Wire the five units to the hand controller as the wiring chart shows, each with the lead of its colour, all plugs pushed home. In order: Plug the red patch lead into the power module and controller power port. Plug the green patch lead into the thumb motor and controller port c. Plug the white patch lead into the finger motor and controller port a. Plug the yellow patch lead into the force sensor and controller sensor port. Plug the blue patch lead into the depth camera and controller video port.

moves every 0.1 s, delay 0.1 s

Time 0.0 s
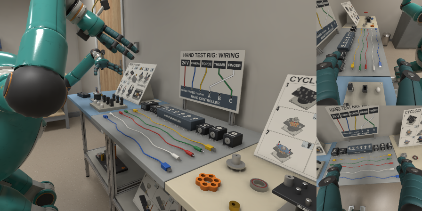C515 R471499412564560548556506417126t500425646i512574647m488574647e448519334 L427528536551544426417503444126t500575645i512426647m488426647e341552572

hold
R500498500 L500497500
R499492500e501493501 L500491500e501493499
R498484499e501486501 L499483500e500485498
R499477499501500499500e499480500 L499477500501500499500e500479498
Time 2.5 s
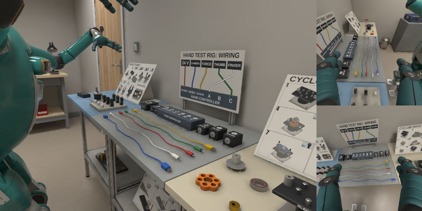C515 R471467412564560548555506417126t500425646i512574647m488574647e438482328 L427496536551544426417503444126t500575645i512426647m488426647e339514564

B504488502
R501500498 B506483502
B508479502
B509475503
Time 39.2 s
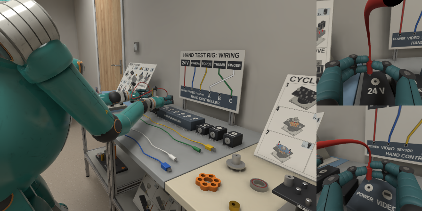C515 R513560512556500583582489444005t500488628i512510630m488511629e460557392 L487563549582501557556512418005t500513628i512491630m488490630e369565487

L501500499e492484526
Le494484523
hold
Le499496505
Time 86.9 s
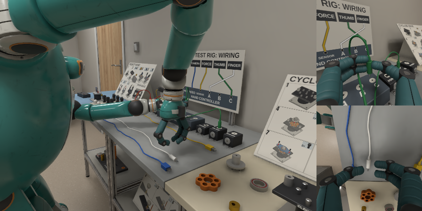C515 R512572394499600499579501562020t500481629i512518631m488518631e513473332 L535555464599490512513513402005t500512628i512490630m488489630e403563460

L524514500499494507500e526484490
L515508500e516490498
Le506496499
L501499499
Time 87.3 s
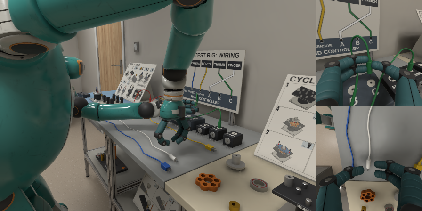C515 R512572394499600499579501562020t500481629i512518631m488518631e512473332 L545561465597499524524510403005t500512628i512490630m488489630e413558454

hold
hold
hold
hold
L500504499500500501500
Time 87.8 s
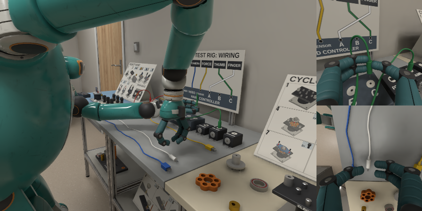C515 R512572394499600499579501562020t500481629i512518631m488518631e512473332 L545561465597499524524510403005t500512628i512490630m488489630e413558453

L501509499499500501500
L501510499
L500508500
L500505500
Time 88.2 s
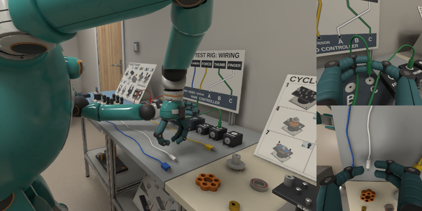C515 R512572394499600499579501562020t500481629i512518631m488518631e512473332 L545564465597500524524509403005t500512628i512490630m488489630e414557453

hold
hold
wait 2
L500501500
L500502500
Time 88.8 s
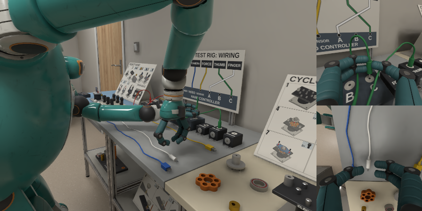C515 R512572394499600499579501562020t500481629i512518631m488518631e512473332 L545565465597500524524509403005t500512628i512490630m488489630e414557453

L500503501
L500504501
L500504500
L500504500
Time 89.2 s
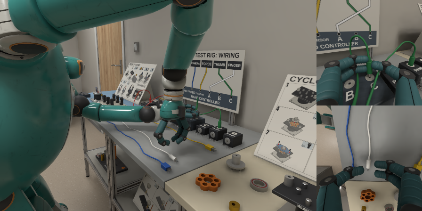C515 R512572394499600499579501562020t500481629i512518631m488518631e512473332 L545566465597500524524509403005t500512628i512490630m488489630e414557454

L500505500
L500506500
L500507500
L500508500
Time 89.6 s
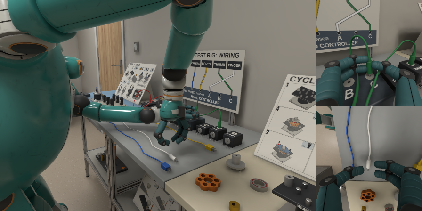C515 R512572394500600500579501562020t500481629i512518631m488518631e512473332 L545567465597500524524509403005t500512628i512490630m488489630e415556455

L500508500
L500500500
hold
hold
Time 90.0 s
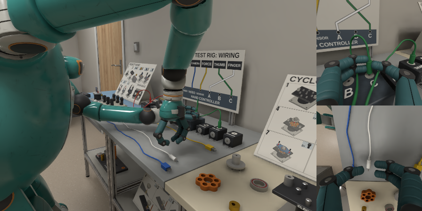C515 R512572394499600499579501562020t500481629i512518631m488518631e512473332 L545568465597500524524509403005t500512628i512490630m488489630e415556455

hold
hold
hold
Lt500488493i500510495m500511495
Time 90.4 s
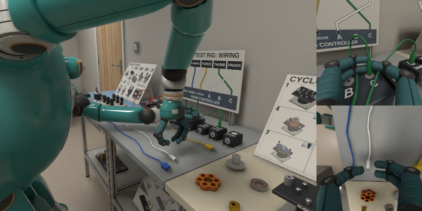C515 R512572394500600499579501562020t500481629i512518631m488518631e512473332 L545568465597500524524509403005t500512628i512490630m488489630e415557455

L499501500
L498501500
L498503500
L499504500t500487492i500511494m500512494
L500506500
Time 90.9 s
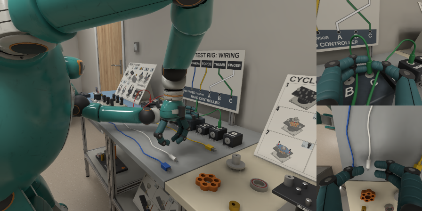C515 R512572394500600500579501562020t500481629i512518631m488518631e512473332 L545568465597500524524509403005t500512629i512490630m488489630e414557455

L500508500
L499509500
L499511501
L499512501
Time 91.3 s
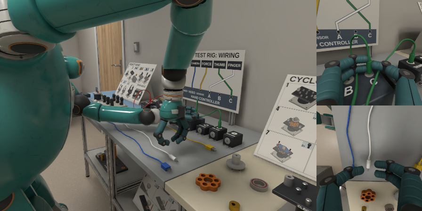C515 R512572394500600500579501562020t500481629i512518631m488518631e512473332 L545568464597499524524509403005t500512628i512490630m488489631e414556456

L499514501
L500512500
L500514500
L501501500500500500500
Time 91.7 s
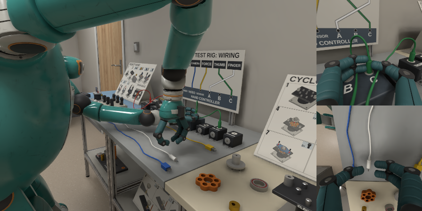C515 R512572394500600499579501562020t500481629i512518631m488518631e512473332 L545569465597499524524509403005t500511628i512490630m488489631e415556457

L500501501500500501500
hold
hold
hold
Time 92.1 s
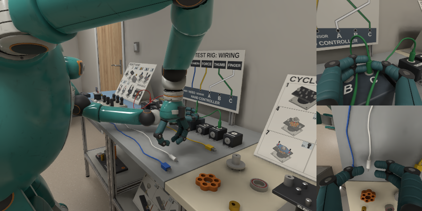C515 R512572394499600499579501562020t500481629i512518631m488518631e513473332 L545569465597500524524510403005t500511628i512490630m488489631e414557456

hold
hold
R500501500 L500501500499500501500e500499506
Le501497514
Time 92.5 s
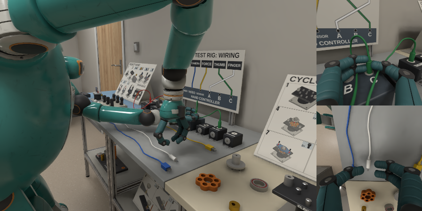C515 R512571394500600500579501562020t500481629i512518631m488518631e512473332 L545569465597499524524510403005t500511628i512490630m488489631e415557456

L500501499e503495519
Le504493521
L500502498500501500500e505491520
Le506489519
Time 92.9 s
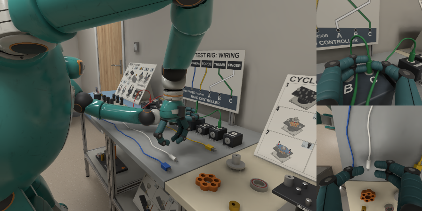C515 R512572394500600500579501562020t500481629i512518631m488518631e512473332 L545569465597500524524509403005t500511629i512490630m488489631e415555463

Le508488519
L501502497e509488518
Le509487516
L500502497m500513493e510485514
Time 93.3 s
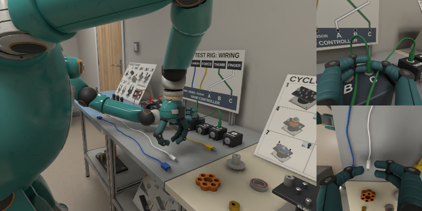C515 R512572394499600499579501562020t500481629i512518631m488518631e512473332 L545569465597500524524510403004t500511629i512490630m488489631e419550472

L500503497499501500500e511483512
L500503496e512483510
Le512483509
Le511484506
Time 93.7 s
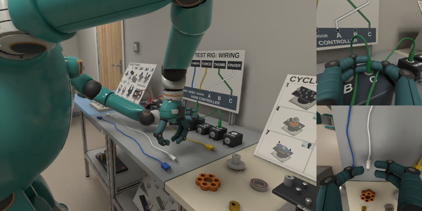C515 R512572394500600500579501562020t500481629i512518631m488518631e512473332 L545569465597499524524509403004t500511629i512490630m488489631e423542478

L500503496499500501500t500494496i500505497m500507496
L499502496t500503499i500497499m500498498
L494502495t500507501i500492501m500494500
L488502494t500508501i500492500m500494499
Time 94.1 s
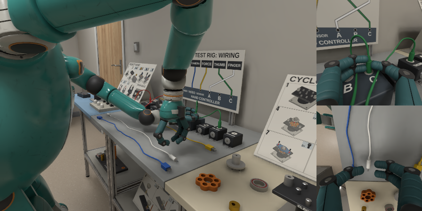C515 R512572394500600499579501562020t500481629i512518631m488518631e512473332 L545569465597500524524509403006t500512629i512489630m488487631e426538480

L483499494500501500500i500493500m500494500
L479495496500502499500i500497500
L473492500501507497500t500501500i500499500e481499529
L467490505504512495500i500501500m500501500e474493541
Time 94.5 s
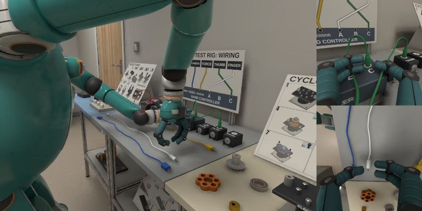C515 R512572394500600500579501562020t500481629i512518631m488518631e512473332 L538569463597500523523509403021t500519630i512481631m488481631e421540485

L458489512508518497500e465485552
L449489517512522500500e457473560
L444488521516524504500e453457560
L442491522519525509500e452447554
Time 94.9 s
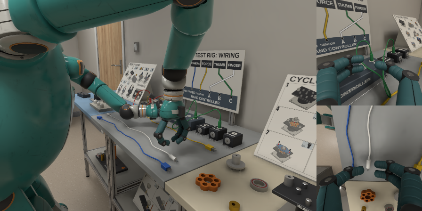C515 R512572394500600500579501562020t500481629i512518631m488518631e512473332 L520564468600496499499520402021t500520629i512482631m488481631e406533507

L446491522521524512500e455441544
L449494522522521515500e460440533
L452494521523519517500e466438523
L455495520523517518500e472440514
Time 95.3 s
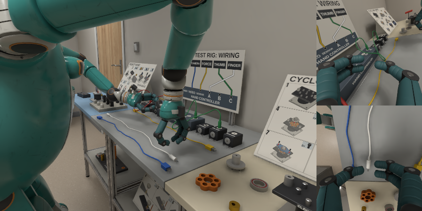C515 R512572394499600500579501562020t500481629i512518631m488518631e512473332 L496561477593519468463543418021t500520629i512482631m488482630e386509526

L459496519522514518500
L463498516520511518500
L466499514517508518500
L469499513514505517500
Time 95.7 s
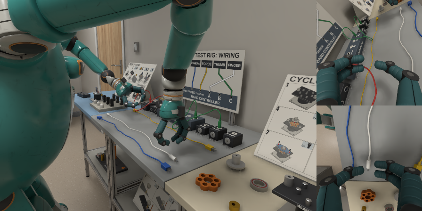C515 R512572394500600499579501562020t500481629i512518631m488518631e512473332 L477560485576554462435551443021t500520629i512482631m488482630e378483530

L471500513513504516500
L473501513512503515500
L478501512509502512500
L482501510507501510500
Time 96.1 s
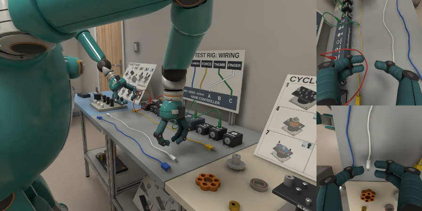C515 R512572394500600499579501562020t500481629i512518631m488518631e512473332 L463560491559576471421544457021t500520629i512482631m488482630e383459524

L483502508506500510500e502484493
L483501509507499510500e493491498
L483501511507498509500e490496500
L480501512507498510500e488498501
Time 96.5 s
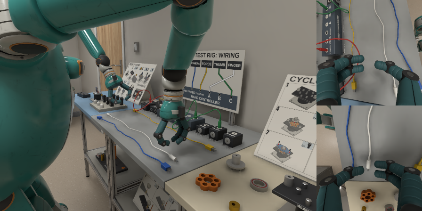C515 R512572394499600499579501562020t500481629i512518631m488518631e513473332 L455561495547586478415536461021t500520629i512482631m488482630e383452521

L468507516509496518500e486504504
L459511521511494524500e487509506
L463513520510493523500e495512506
L472515515507492520500e504515506
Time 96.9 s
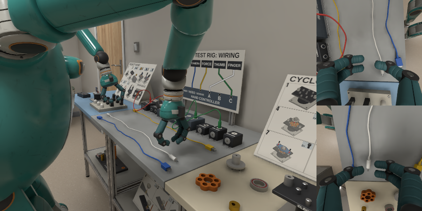C515 R512572394499600500579501562020t500481629i512518631m488518631e512473332 L441564503525597492411520459021t500520629i512482631m488482630e377454522

L482518510504493516500e511516505
L490519506501494511500e513516504
L496512503500497506500e507510503
L498504501e503504501
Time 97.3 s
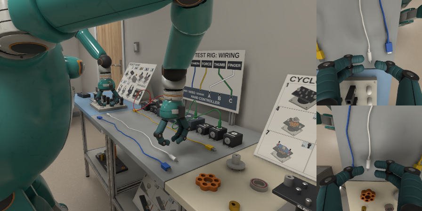C515 R512572394500600500579501562020t500481629i512518631m488518631e512473332 L432571508502600500413501450021t500520629i512482631m488482630e380460525

hold
hold
hold
R501509499500501500500 L501509500500499500500e501509503
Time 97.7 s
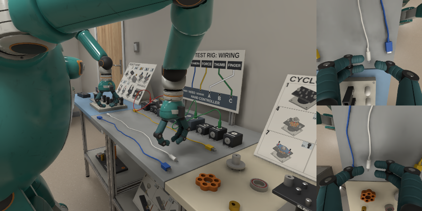C515 R512572394500600500579501562020t500481629i512518631m488518631e512473332 L431572508500600500414500449021t500520629i512482631m488482630e381461525

R501517497501502500500 L502517499500497499500e502518505
R500520497 L502520499e501521506
R500517498501501500500 L503517500500499499500e501519505
R500516498 L501516500499499500500
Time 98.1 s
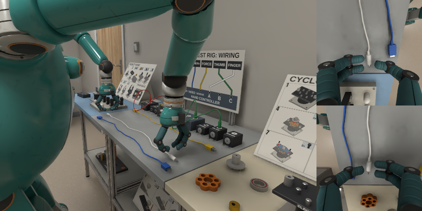C515 R512577393499600500580500561020t500481629i512518631m488518631e513476332 L432578507500600500415500447021t500520629i512482631m488482630e381467527

R500513499 L501513500
R500510500 L501510500
R500509500 L500509500
R500505500 L500506500
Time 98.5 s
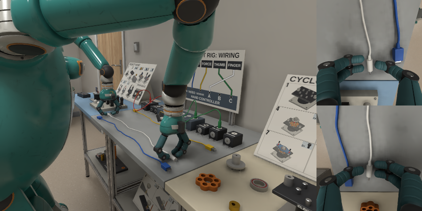C515 R512583392499600501580500560020t500481629i512518631m488518631e514479334 L432584507500600499416500446021t500520629i512482631m488482630e383472528

hold
hold
Lt500499500
hold
hold
